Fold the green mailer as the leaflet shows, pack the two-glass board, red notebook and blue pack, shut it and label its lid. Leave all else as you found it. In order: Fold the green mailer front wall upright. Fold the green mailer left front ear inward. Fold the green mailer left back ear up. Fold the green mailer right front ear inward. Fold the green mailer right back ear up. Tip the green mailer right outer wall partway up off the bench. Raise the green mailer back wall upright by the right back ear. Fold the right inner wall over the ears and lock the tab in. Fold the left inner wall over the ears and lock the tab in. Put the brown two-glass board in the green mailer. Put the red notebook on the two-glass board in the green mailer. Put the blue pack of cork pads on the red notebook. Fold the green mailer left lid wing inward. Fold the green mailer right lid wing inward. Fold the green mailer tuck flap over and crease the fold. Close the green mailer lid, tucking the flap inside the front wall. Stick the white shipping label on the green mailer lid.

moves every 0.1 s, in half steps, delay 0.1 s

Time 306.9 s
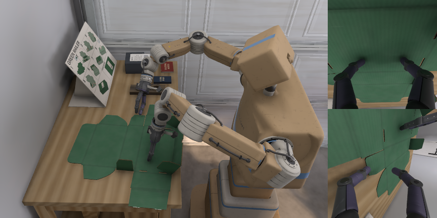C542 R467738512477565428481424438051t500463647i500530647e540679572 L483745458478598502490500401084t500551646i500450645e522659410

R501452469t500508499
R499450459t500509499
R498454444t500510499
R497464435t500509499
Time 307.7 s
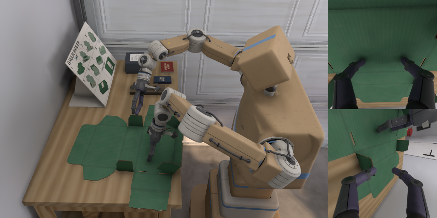C542 R465726492478565427481424438034t500480643i500530647e535674563 L483745457478598502490500400085t500553646i500451645e522659410

R494548440511500497500t500487504e470508450
R495556454516502495500t500484504e471510448
R497550464515500497500t500491501
R500546475513500498500t500494500
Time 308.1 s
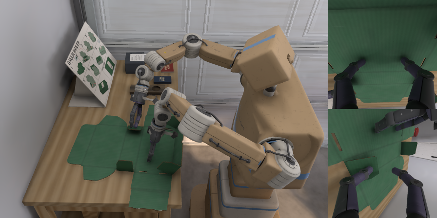C542 R464737482480572433479431431047t500467647i500530647e529676553 L483745457478598502490500400085t500553646i500451645e522659410

R499526488
R503510495503500499500
R501508494501500498500
hold
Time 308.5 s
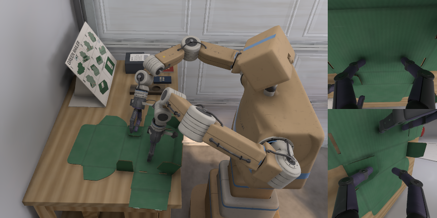C542 R464739481481575436479433429044t500470645i500530647e528676550 L483745458478597502490500400085t500553646i500452645e522659410

hold
R504472502495500502500
R507438513492498502500t500493502
R514414528499486502500
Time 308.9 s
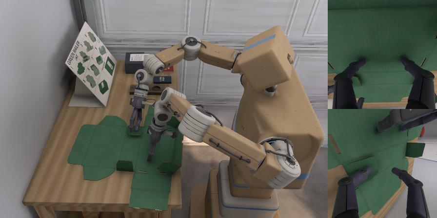C542 R464734482481573435479432430050t500464647i500530647e530674552 L483745458478598502490500400085t500553646i500451645e522659410

R528416540505474498500t500501500
R548434551504474497500t500504499
R567454561498482499500t500505499
R583474570493490501500
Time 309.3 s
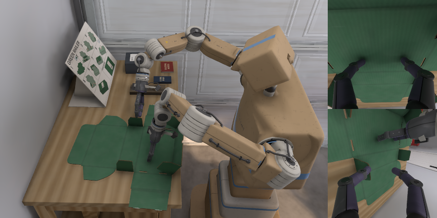C542 R473721492491574434490433426047t500466646i500530647e535664559 L483745457478598502490500400085t500553646i500451645e522659410

R590486573487496502500e575506606
R591490572486498501500e583518604
R590494573485498499500e588524595
R579504581487498500500
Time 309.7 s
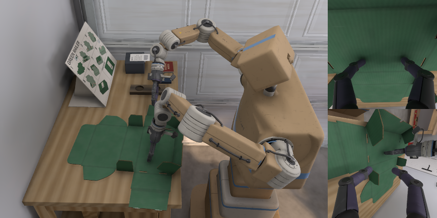C542 R491719508490568427492426433046t500468646i500530647e552667581 L483745458478598502490500400085t500553646i500452645e522659410

R562518588491498500500
R542536595
R523550592
R512566570
